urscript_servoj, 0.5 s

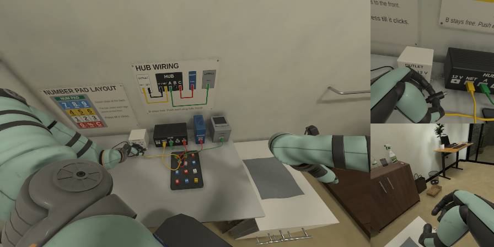R joints 105 40 -110 106 120 -128 -89, 493 -210 225, 71 -28 -65, -49 -86 -16, 10, tips 14 23 91, 14 56 92, 5 36 62. L joints 51 107 -118 128 -31 -50 -132, 295 448 86, 55 -49 -68, -49 -84 21, 2, tips 16 -27 90, 16 -46 91, 5 -38 52. Torso joints 297. Base. Head 32 40. Camera 102 47 631, 60 41 -69, 53 -85 -4
servoj([1.8303, 0.7052, -1.9202, 1.8532, 2.1011, -2.2294, -1.5461]) # right
rq_move(222) # right
set_thumb([0.014, 0.023, 0.091]) # right
set_index([0.014, 0.056, 0.092]) # right
set_middle([0.005, 0.036, 0.062]) # right
servoj([0.8856, 1.8681, -2.0530, 2.2317, -0.5480, -0.8756, -2.3103]) # left
rq_move(247) # left
set_thumb([0.016, -0.027, 0.090]) # left
set_index([0.016, -0.046, 0.091]) # left
set_middle([0.005, -0.038, 0.052]) # left
set_torso([0.297])
set_base([0.000, 0.000, 0.0000])
set_head([0.5575, 0.6940])

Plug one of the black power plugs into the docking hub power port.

servoj([1.8318, 0.7056, -1.9204, 1.8545, 2.1023, -2.2298, -1.5452]) # right
set_index([0.014, 0.057, 0.092]) # right
servoj([1.0343, 1.7342, -2.0938, 2.3410, 0.0976, -1.2697, -2.2760]) # left
rq_move(255) # left
set_thumb([0.017, -0.036, 0.086]) # left
set_index([0.018, -0.037, 0.086]) # left
